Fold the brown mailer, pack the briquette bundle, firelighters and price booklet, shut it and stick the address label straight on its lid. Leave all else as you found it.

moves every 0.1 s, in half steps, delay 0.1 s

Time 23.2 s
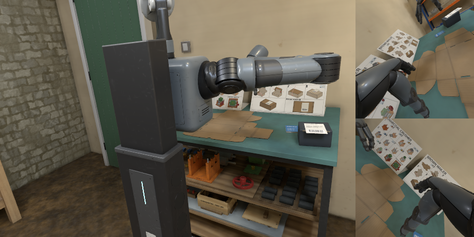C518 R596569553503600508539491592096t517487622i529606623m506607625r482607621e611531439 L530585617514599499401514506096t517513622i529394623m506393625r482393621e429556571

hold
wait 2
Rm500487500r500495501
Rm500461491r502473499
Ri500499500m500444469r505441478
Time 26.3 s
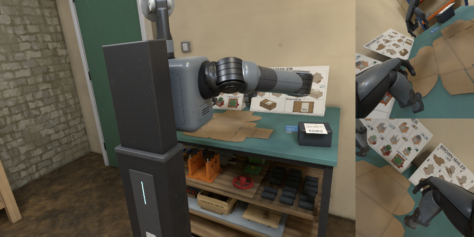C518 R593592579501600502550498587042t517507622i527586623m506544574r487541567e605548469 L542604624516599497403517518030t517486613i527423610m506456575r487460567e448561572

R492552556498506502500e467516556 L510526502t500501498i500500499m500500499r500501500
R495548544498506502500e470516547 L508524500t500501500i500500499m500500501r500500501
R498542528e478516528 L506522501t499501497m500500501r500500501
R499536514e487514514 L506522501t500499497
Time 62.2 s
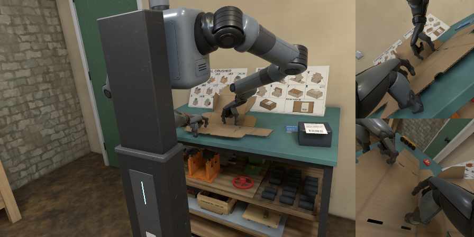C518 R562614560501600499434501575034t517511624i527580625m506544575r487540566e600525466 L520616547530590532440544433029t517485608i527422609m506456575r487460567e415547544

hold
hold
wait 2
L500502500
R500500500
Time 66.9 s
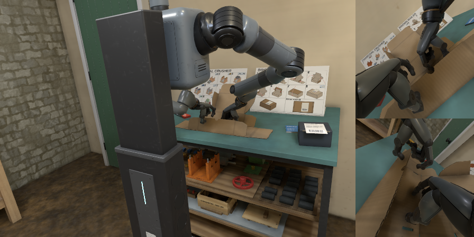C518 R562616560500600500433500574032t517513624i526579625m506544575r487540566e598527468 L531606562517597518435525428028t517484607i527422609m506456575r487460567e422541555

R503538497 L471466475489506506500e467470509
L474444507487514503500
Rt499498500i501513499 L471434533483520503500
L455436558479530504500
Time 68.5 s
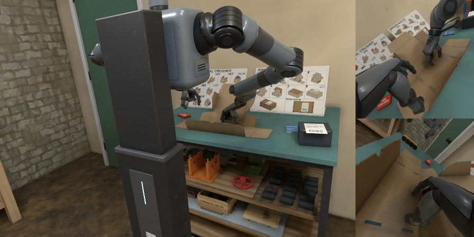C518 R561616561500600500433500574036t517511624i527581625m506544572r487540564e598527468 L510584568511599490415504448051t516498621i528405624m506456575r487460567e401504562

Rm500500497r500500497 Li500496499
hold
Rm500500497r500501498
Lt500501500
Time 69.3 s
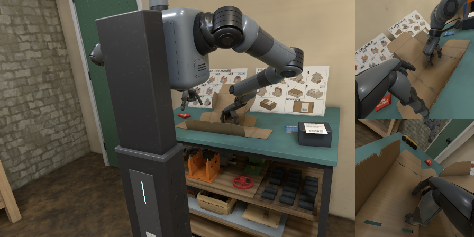C518 R561616561500600500433500575036t517511624i527581625m506544567r487541559e598527468 L511585569511599489415504448072t517513622i529394624m506456575r487460567e402505562

L519510525485490493500e498536489
L522508531482488490500e496548483
L518506539478484487500e493554476
L511506543475482484500e489558467
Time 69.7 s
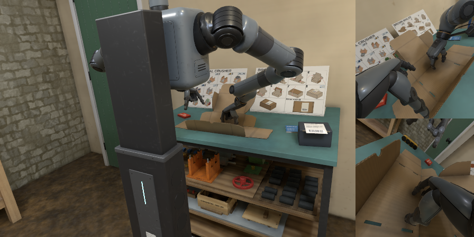C518 R561616561500600500433500575036t517511624i527581625m506544566r487541559e598527468 L515585573519596478419503441071t517513622i529395624m506456575r487460567e401512560

L504506550475480482500e488556463
L493506554476476480500e486552458
L484506554478476481500e485548456
L479504549481478484500e484540458
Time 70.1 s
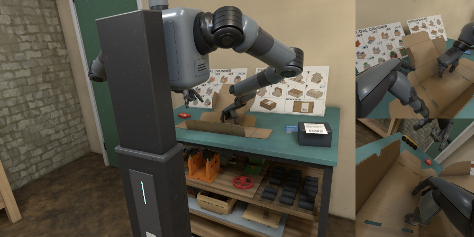C518 R561616561500600500433500575036t517511624i527581625m506544566r487541559e598527468 L514585583537587466430501429071t517513622i529395624m506456575r487460567e399524552

L479504542484482486500e487530465
L483506533490486492500e491520474
L490506520495492495500e495510485
hold
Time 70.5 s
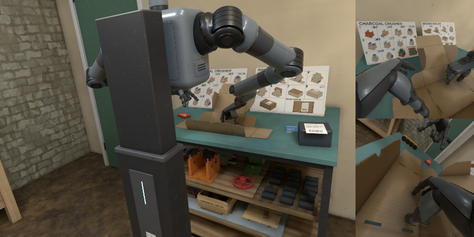C518 R561616561500600500433500575036t517510624i527581625m506544566r487541559e598527468 L510585590549579463439500421071t517513622i529395624m506456575r487460567e396530545

hold
L505504505
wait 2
L507506508
L508508510
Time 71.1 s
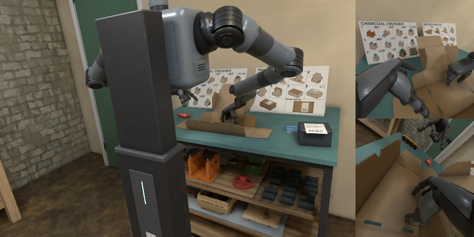C518 R561616561500600500433500575036t517510624i527581625m506544566r487541559e598527468 L510585590549579463439501420071t517513622i529395624m506456575r487460567e396531544

hold
hold
hold
hold
L525518536494498501500t500497501i500504501
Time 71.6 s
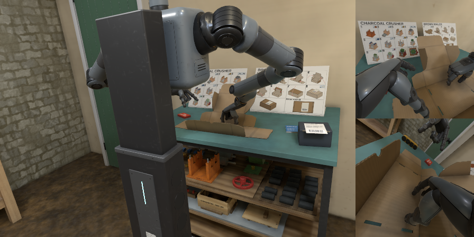C518 R561616561500600500433500575036t517511624i527581625m506544566r487541559e598527468 L510586591549579463439501421071t517513622i529395624m506456575r487460567e397531544

L545532565488496499500t500491502i499511502
R506540493 L555538577486496497500t500486502i498516501
L551540576488496497500i499513500
R508540491 L549538576488494499500t500489500i499510500
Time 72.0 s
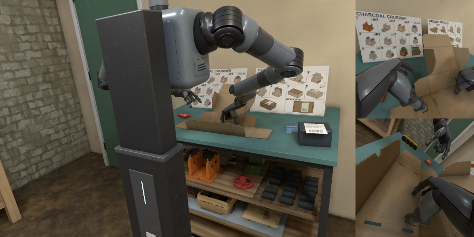C518 R561616561500600500433500575036t517510624i527581625m506544566r487541559e598527468 L518592603551575458441495419053t517502624i528408625m506456575r487460567e407534551

L549540576488494499500t500491500i500504500
Ri500496500m500500501 L545548569488496499500t500496500i500505500
L539556557487496501500t500496500i499507500m500500499r500500499
L531564546487496503500t500501500i500501500r500500499
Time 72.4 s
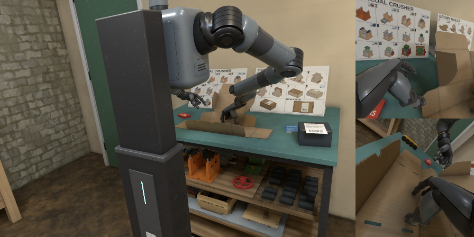C518 R561616561500600500433500575036t517510624i527581625m506544566r487541559e598527468 L528600617554570453444488418041t517493624i527416625m506456575r487460567e426539558

L526566532489498504500t500498500i500500499r500501500
L526558514491498504500i500499500r500500501
L527544498493498505500m500500501
L530530486t500501499i500502500
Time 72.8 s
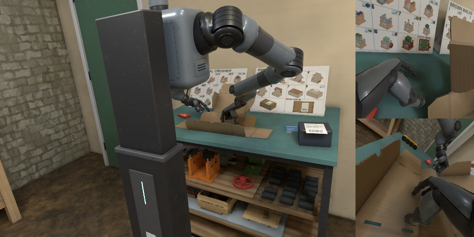C518 R561616561500600500433500575036t517510624i527581625m506544567r487541559e598527468 L533611621553567448445481419038t517491624i527417625m506456574r487460567e445540561

L529520480497500503500t500492499i499511499m500500498r500500498
L519512486t500501500i500499500m500499500r500500499
Lt499500500m500500501
L503506505t500503500m500500501r500500501
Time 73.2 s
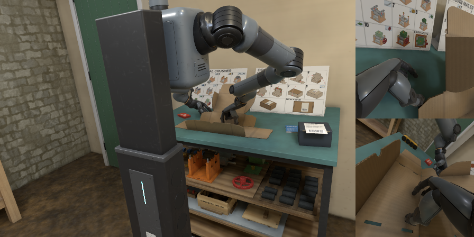C518 R561616561500600500433500575036t517511624i527581625m506544567r487541559e598527469 L537614617552567447445479419034t517489624i526421625m506456574r487460566e449541560

Li500498500
hold
hold
L503506505
L503508505
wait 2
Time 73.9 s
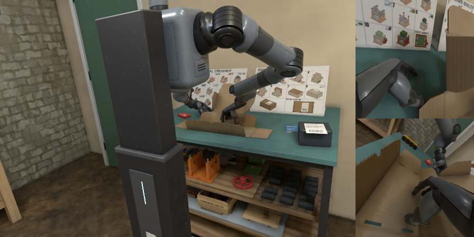C518 R561616561500600500433500575036t517510624i527581625m506544567r487541559e598527469 L537614617552567447445479419037t517490623i527417625m506456575r487460567e449541559

hold
L502504509t500495500i500505500
L501502506
L486502479493500505500t500495500i500505500
L472502449484498509500t500497500i500505500
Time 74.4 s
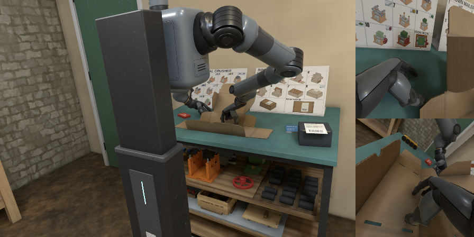C518 R561616561500600500433500575036t517510624i527581625m506544567r487541559e598527469 L537614617552567447445479419032t517487623i526421625m506456575r487460567e448541559

L473494433476496505500t500497500i500505500e421504489
L486484434473496500500t500497500i500505500e435500490
L501486437470494496500t500497500i499505500
L515494442469492493500t500496500i499505500
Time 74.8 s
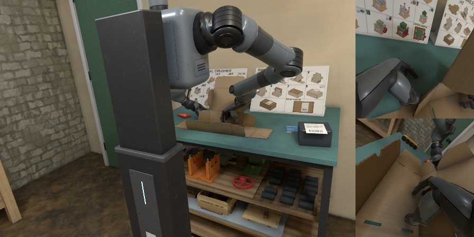C518 R561616561500600500433500574036t517510624i527581625m506544567r487541559e598527469 L531611603552560439448466422024t517482623i526427625m506456575r487460567e433542557

L528500457473490492500t501497500i500505500
L535504471479492491500t501498501i499505500
L532504482491496492500t501497501i500505500
L526504491504498493500t501497500i500506500
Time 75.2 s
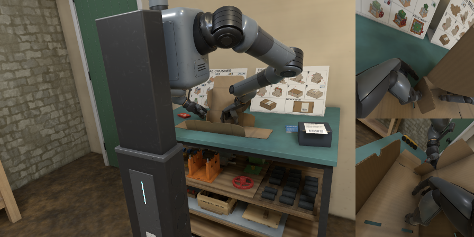C518 R561616561500600500433500574036t517510624i527581625m506544567r487541559e598527469 L535609593559544432450454426016t516477623i525433625m506456575r487460567e431545554

L520504494514500493500t501495500i500506500
L513506495517500489500t501498499i500503499
L509506496517500487500t501493498i500507497m500500498r500500498
L509506498519500488500t501493498i500507497m500500497r500500497
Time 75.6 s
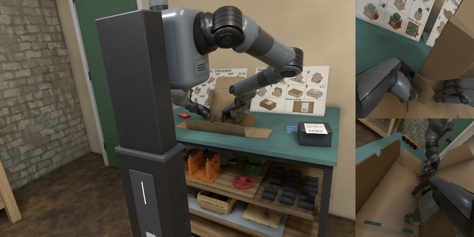C518 R561616561500600500433500574036t517510624i527581625m506544567r487541559e598527469 L539609590562545436448463423010t517473623i525438625m506456575r487460567e430547551

L506508501519500488500t500492499i499509498m500500497
L505508503517500487500t500492499i499507498m500500497r500500497
L505508503517500487500t500492498i499507498m500500497r500500497
L503508503517500489500t500491498i499508498m500500497r500500497
